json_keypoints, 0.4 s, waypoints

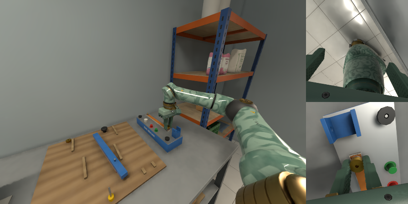R 514 -492 83, 1 0 -100, 22 98 0, 22. L 331 350 63, -7 -1 -100, 49 -87 -3, 110. Base. Head -46 20. Camera 222 -67 423, 65 -67 -35, -72 -70 0
{"right": {"points": [512.6, -491.6, 203.4, 509.3, -512.4, 83.4, 518.4, -471.3, 83.4]}, "left": {"points": [339.4, 350.6, 182.6, 362.7, 293.4, 60.9, 298.6, 406.4, 64.9]}, "base": [0.0, 0.0, 0.000], "head": [-0.799, 0.355]}

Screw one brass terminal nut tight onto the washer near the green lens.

{"right": {"points": [512.1, -492.3, 202.9, 504.3, -495.9, 82.8, 522.3, -487.2, 83.0]}, "left": {"points": [338.0, 351.1, 182.7, 362.0, 293.6, 61.3, 297.9, 406.7, 64.7]}, "base": [-0.3, 0.1, -0.001]}
